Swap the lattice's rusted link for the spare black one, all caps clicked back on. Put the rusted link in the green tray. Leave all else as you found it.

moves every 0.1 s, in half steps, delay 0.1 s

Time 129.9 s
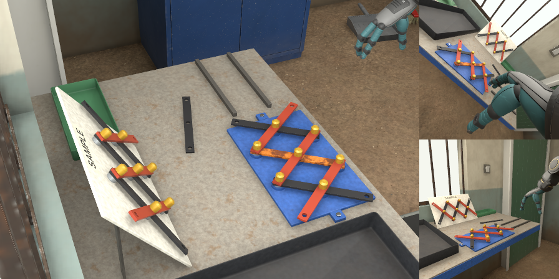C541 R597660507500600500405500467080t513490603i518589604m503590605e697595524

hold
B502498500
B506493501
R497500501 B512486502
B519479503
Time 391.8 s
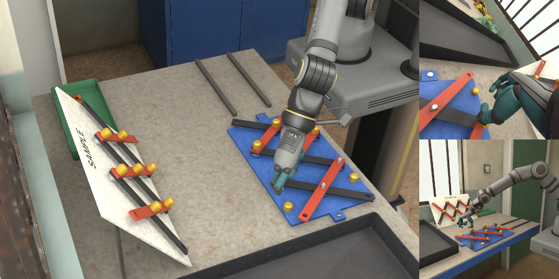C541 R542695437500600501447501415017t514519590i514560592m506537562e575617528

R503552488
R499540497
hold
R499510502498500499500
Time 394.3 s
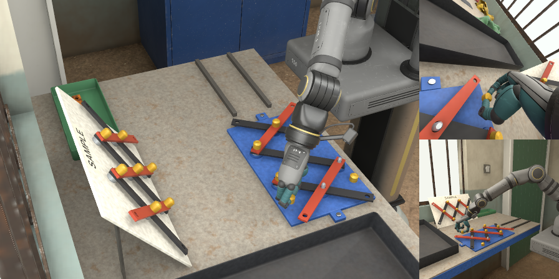C541 R545696435500600500447500415005t514526590i515550592m506537556e577616529

R582486551
R577498548
R558506537m500501499
R537514524
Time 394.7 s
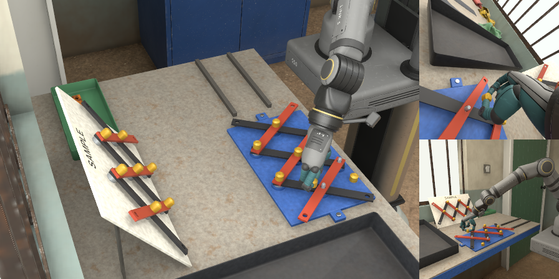C541 R557694442500600499447500415005t514526590i515550592m506537554e585609534

R520514514
R508510506
hold
hold
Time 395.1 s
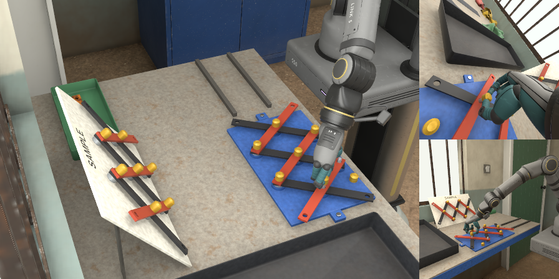C541 R561696444500600500447500415005t514526590i515550592m506538553e586609534

hold
R500500500
R500502500
R500504500
R499508502
R499510502
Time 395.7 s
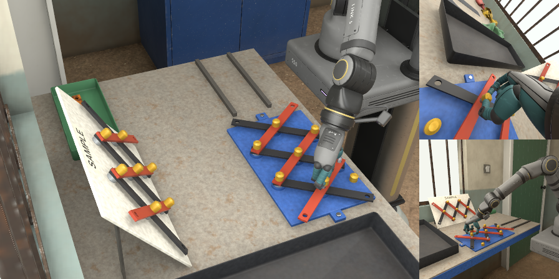C541 R561696444500600500447500415005t514526590i515550592m506538553e586609534

R499512502
hold
hold
R497502501
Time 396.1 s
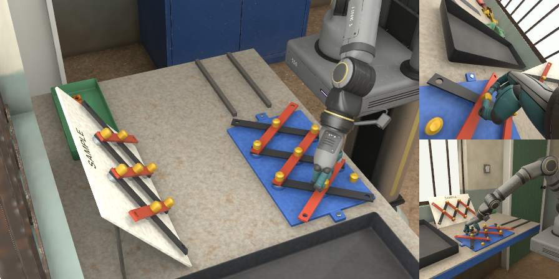C541 R561698444500600500447500415005t514526590i515550592m506538553e587609533

hold
hold
hold
Rt501508496i501492496
Rt500503499i500497499
